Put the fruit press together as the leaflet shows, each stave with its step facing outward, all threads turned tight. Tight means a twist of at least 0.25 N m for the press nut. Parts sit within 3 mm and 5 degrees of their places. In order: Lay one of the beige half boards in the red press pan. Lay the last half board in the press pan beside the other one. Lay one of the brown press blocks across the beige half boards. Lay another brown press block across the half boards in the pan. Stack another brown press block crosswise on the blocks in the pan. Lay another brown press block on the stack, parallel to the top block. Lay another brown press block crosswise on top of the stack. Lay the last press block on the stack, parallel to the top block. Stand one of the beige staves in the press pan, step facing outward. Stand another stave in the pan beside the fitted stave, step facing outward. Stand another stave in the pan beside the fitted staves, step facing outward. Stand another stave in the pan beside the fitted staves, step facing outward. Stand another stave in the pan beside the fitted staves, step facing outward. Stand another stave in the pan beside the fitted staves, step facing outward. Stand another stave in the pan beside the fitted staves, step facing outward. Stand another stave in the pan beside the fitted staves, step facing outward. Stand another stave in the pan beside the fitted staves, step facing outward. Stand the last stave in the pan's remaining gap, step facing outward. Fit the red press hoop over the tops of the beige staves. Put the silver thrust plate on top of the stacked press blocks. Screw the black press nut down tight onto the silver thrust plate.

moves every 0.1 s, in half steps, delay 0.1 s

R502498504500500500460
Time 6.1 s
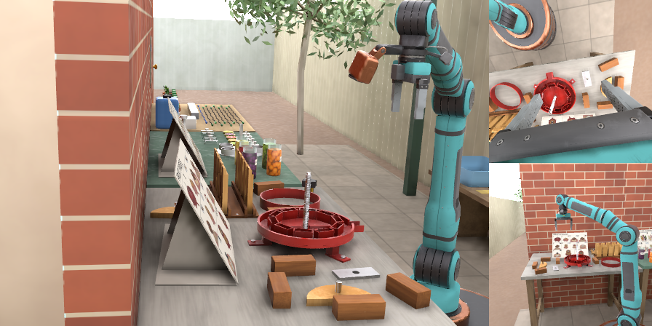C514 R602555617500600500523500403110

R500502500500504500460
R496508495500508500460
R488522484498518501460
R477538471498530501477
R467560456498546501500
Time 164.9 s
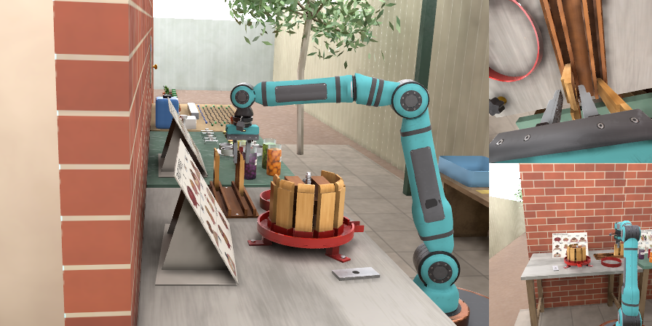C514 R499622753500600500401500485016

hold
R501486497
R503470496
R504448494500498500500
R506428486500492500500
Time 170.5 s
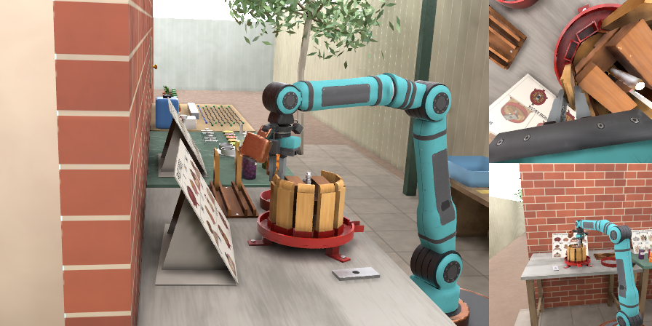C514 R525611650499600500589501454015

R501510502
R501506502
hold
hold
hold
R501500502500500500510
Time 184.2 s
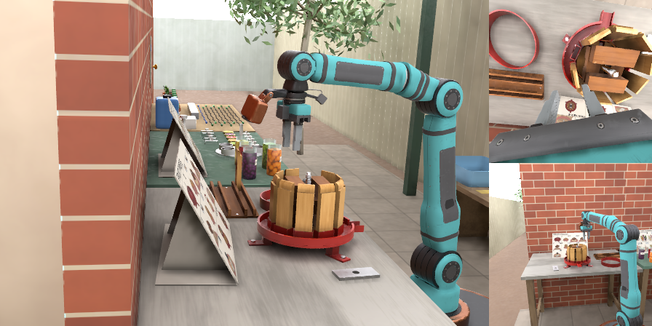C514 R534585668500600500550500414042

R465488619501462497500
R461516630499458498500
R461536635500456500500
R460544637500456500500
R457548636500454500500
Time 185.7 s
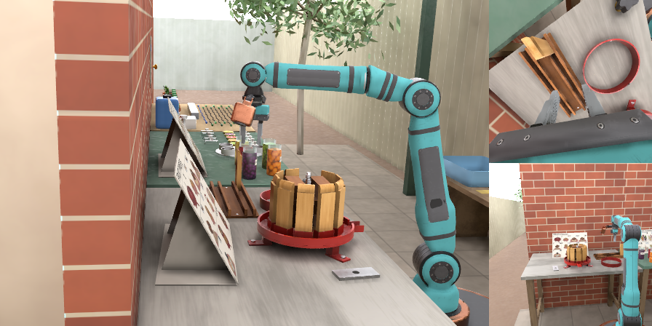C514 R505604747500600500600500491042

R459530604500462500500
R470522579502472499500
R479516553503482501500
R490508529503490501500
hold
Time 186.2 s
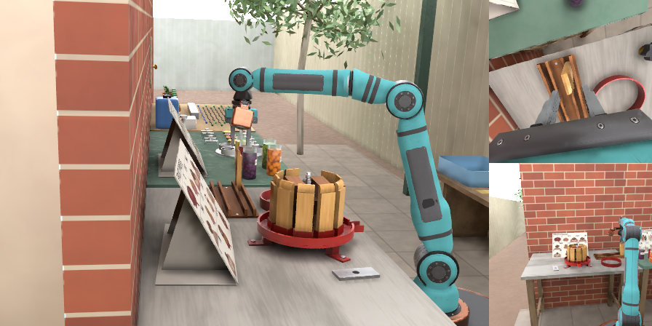C514 R497610765500600500599500514042

hold
hold
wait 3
R502498495
R504498494
hold
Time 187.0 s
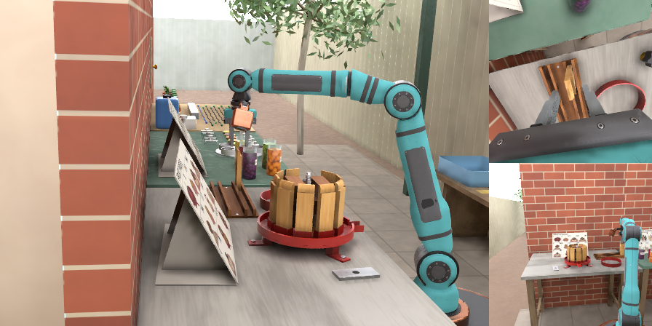C514 R497610766500600500599500515042

hold
hold
R502506499
R504520498
R504540498
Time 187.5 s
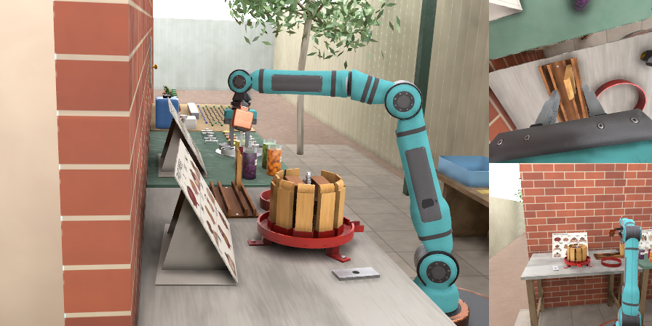C514 R497611766500600500599500515042

R503554496
R503554496
R502544499
R502524499
R502510499500500500460
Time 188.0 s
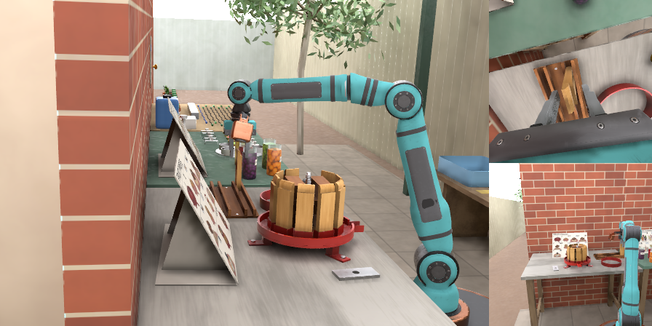C514 R497621766500600500599500515042

R504500498500500500460
R504498498500500500472
hold
R502496499
R502484499
R503470496
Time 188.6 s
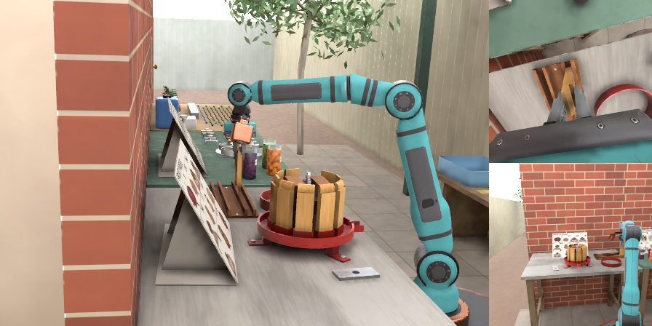C514 R497622766500600500599500515015

R507446492500496500500
R513428480500492500500
R529420455500482500500
R547422426500470500500
R564434398500458500500
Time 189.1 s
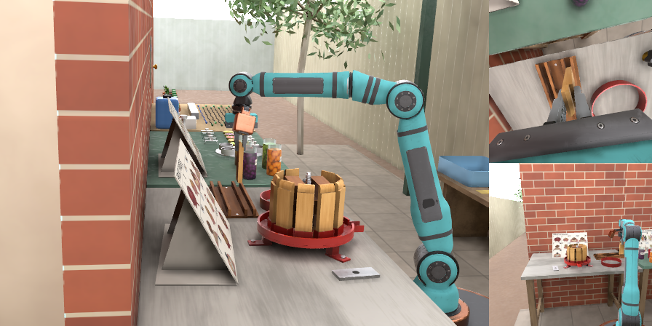C514 R499611762500600500598500521015

R575446379500452500500
R581460369500448500500
R584468366500446500500
R587476362500444500500
R587482362497444499500
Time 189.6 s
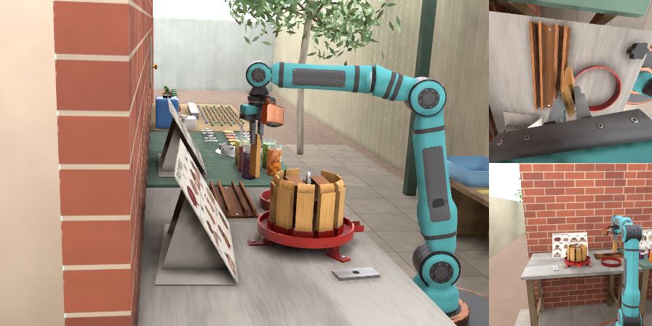C514 R513602740500600501587500550015

R587486362497444499500
R584490361499444498500
R583490360499444498500
R580494359499446498500
R579498360497448499500
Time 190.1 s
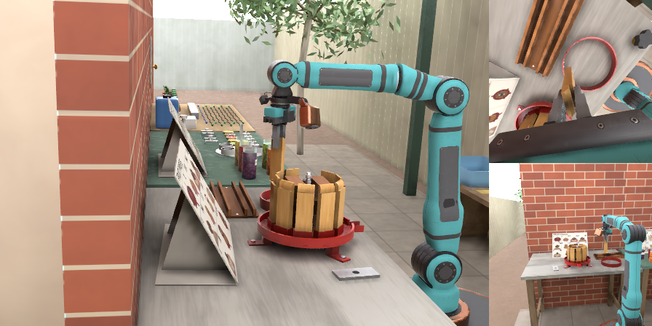C514 R532599709500600501557499582015

R575500357498450501500
R570504355498452501500
R563510354499456498500
R550516365499464498500
R535522379499472498500
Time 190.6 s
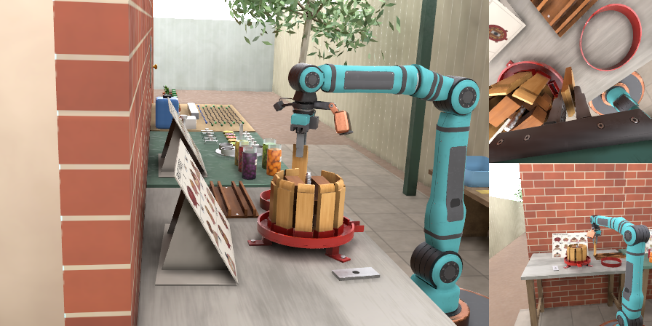C514 R546600680500600501526499596015

R520522408
R510518438497490499500
R504510467
R502504486
hold
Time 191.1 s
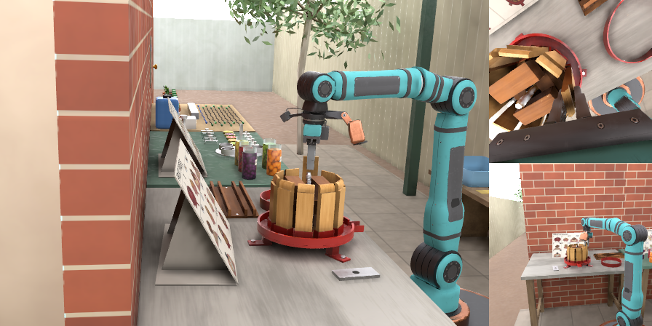C514 R550604665500600501516499599015

hold
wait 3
R502498504
hold
R502498504
hold
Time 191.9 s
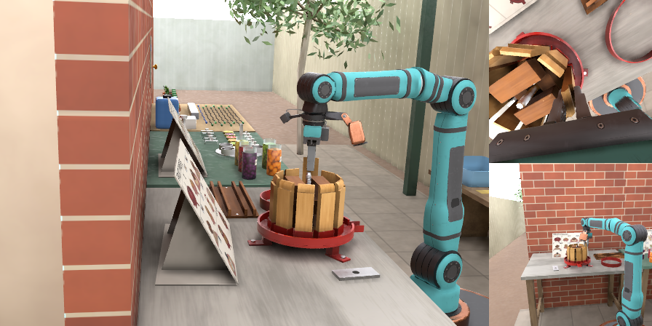C514 R550604665500600500516500599015

R501498502
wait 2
R501498502
R502500504
R502504504
R502508504
R503510501
R503512501
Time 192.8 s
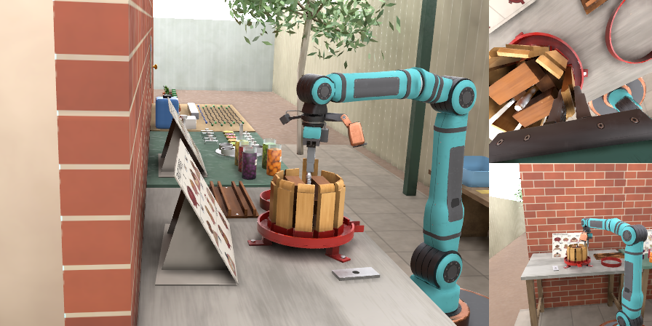C514 R550605665500600500516500599015

R503512501
R501512502
R501512502
R501512502
R503512501
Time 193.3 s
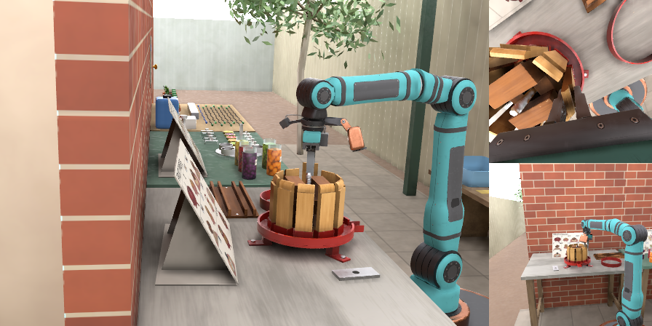C514 R550609665500600500516500599015

R503512501
R503512501
R501512502
R501512502
R501510502
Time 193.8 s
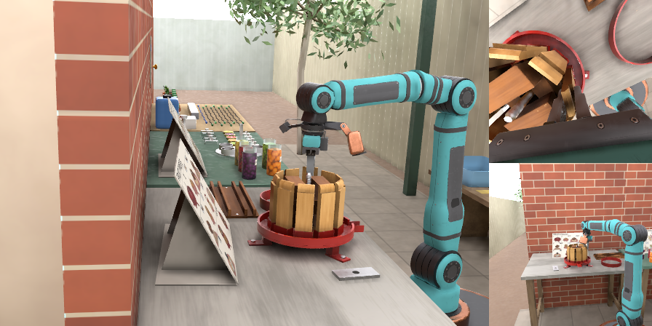C514 R550612665500600500516500599015

hold
R503502501
hold
hold
R501500502500500500513
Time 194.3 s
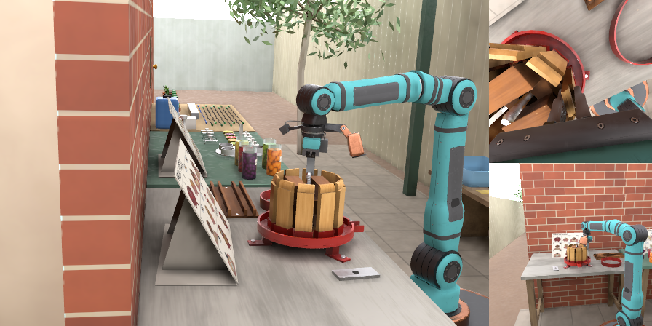C514 R550613665500600500516500599015

hold
hold
hold
R503494501
R503484501
R503466501
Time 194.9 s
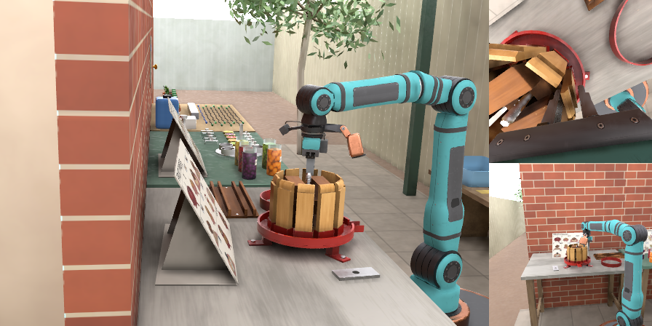C514 R550613665500600500516500599028

R503438501
R502416504
R500404509
R498414519500498500506
R494440534
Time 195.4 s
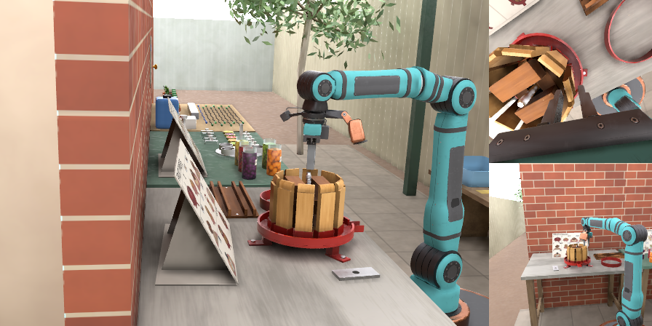C514 R550599665500600500516500599029

R490476549500496500500
R487520564500494500500
R486556576500492500500
R483586584500492500500
R482604587501492502500
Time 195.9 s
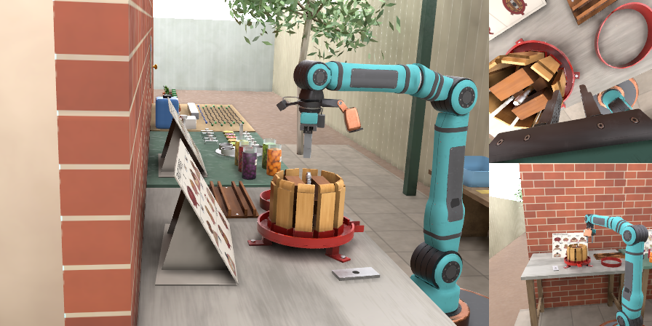C514 R547600676500600500512500599034

R482614587501494502500
R485620583501494502500
R486622580500494500500
R485620574500494500500
R488608566500494500500
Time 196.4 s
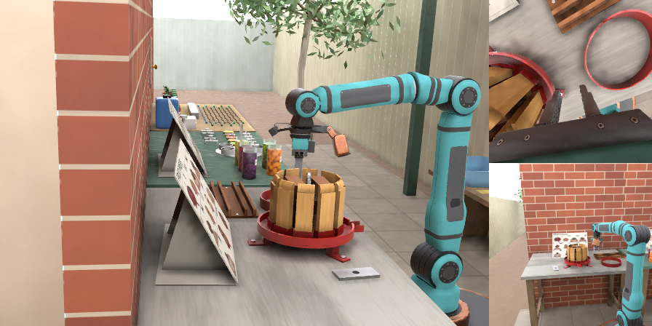C514 R543624693500600500507500600034

R489590554
R492564539
R496540524503498501500
R500520513
hold
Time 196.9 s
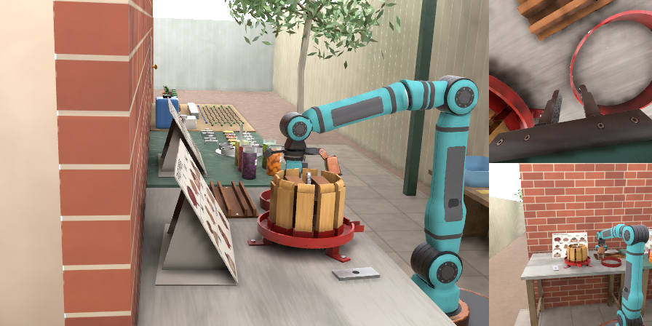C514 R540640703500600500504500600034

R504500503500500500500
R503498501
hold
hold
R502502499
R502508499
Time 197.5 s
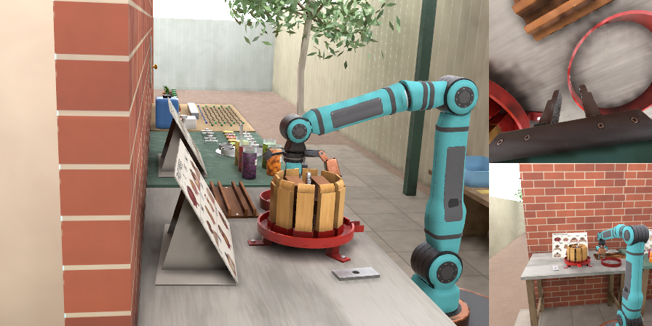C514 R540640703500600500504500600034

R502520499
R503530501
R503530501
R501524502
R503514501
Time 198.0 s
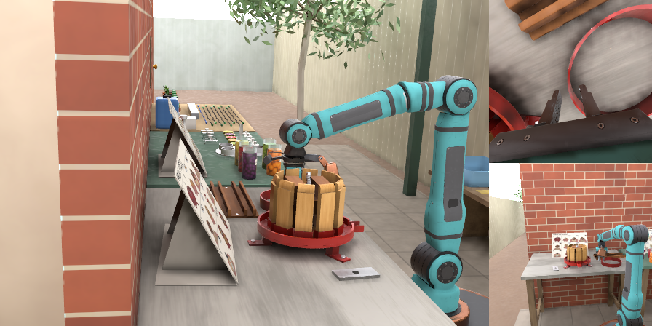C514 R541645703500600500504500600034

R502506499500500500466
hold
hold
R501498502
hold
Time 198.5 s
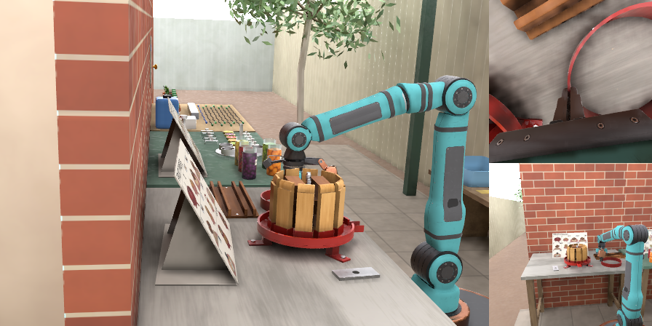C514 R541647703500600500504500600002

R501490502
R503476501
R502448499
R503420496
R502388490
R503368483
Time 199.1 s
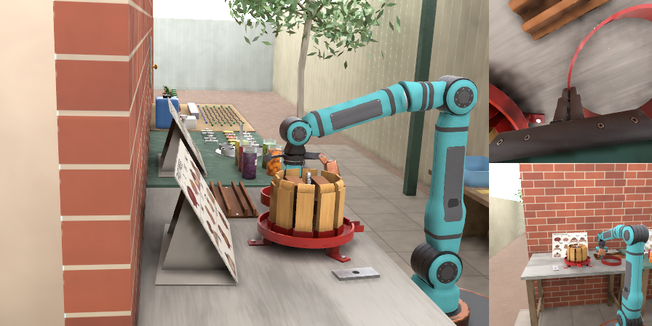C514 R541638703500600500504500600002

R503356470
R504356458
R503362438
R505370422
R506386402
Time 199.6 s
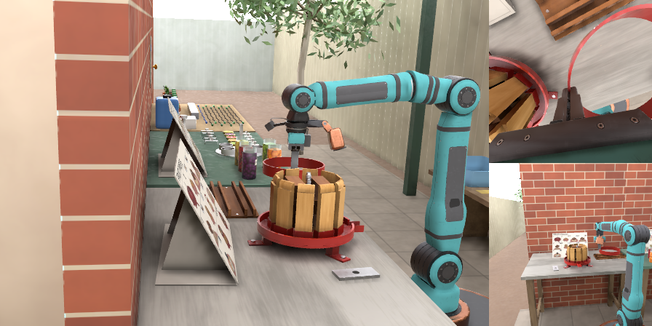C514 R541613696500600500504500600002

R507402386
R508424369
R508442361
R507462354
R507474350
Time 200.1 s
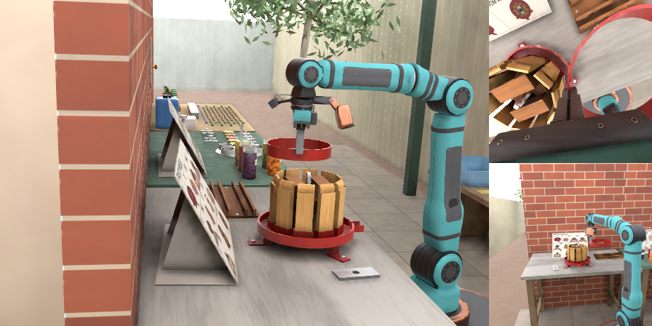C514 R542594673500600500505500600002

R508486347
R508492347
R508496347
R509500349
R508508361
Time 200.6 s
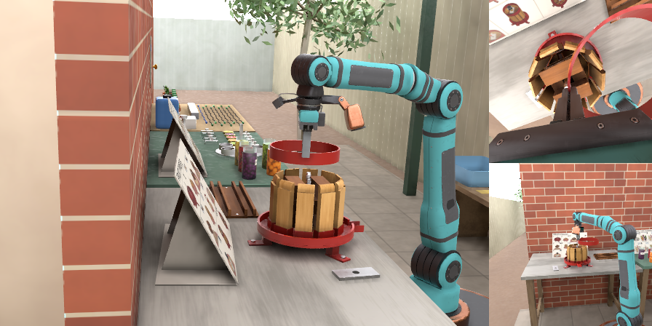C514 R544591639500600500505500600002

R508514378
R506520411
R504522445
R503516474
R502510490
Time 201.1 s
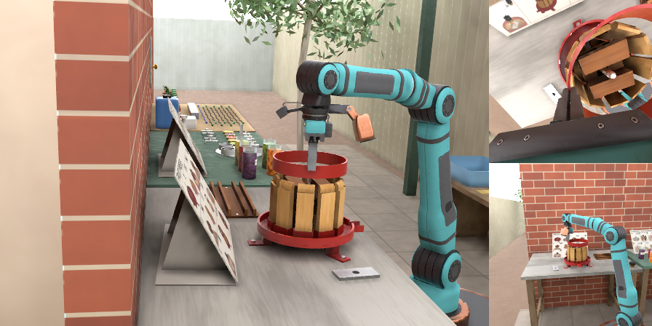C514 R545594618500600500504500600002

hold
hold
hold
hold
R500496504503500501500
R498498505504500500500
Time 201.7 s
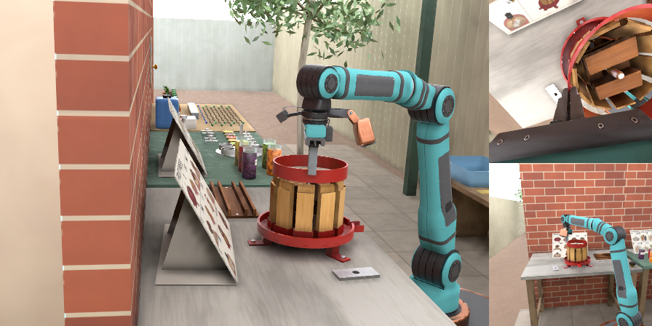C514 R545596617500600500504500600002

R498500505506500499500
R498504505
R500508504
R502510504
R502510504
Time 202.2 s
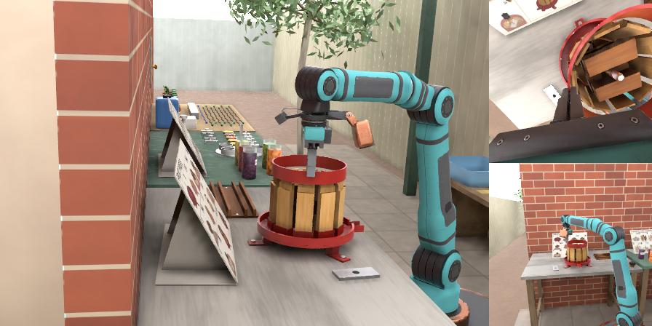C514 R545597617500600502504498600002

R502510504
R502510504
R502510504
R501510502
R501510502
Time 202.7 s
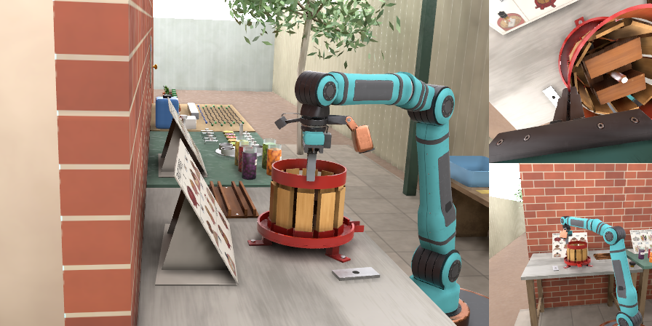C514 R545600617500600502504498600002

R501510502
R502510504
R502508504
R502504504
hold
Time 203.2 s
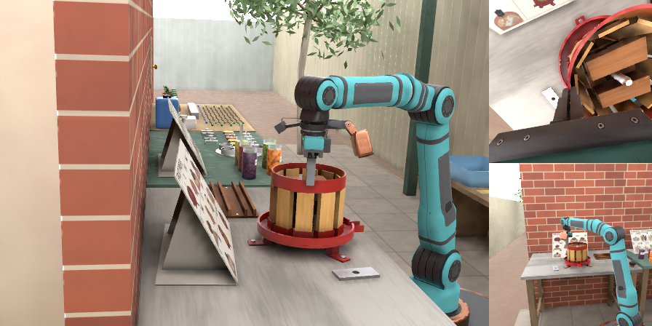C514 R544603617500600502504498600002

hold
hold
R504500503500500500516
hold
hold
R501496502
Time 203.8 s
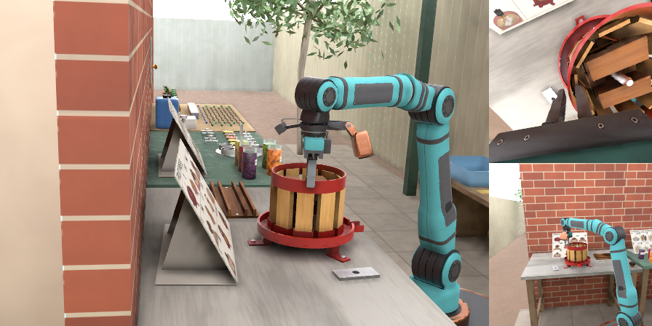C514 R545603617500600502504498600018

hold
R501486502
R502474504
R509458496500498500500
R518448487500494500500
R541454465498488501500
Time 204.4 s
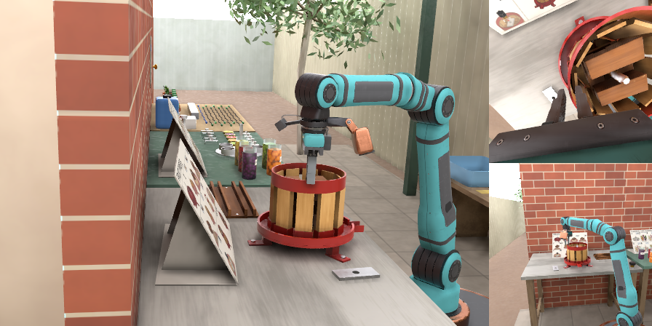C514 R545599617500600502504498600018

R565470442498480501540
R588494420498474501540
R598516408497470499540
R595550412497470499531
R584582421497474499500
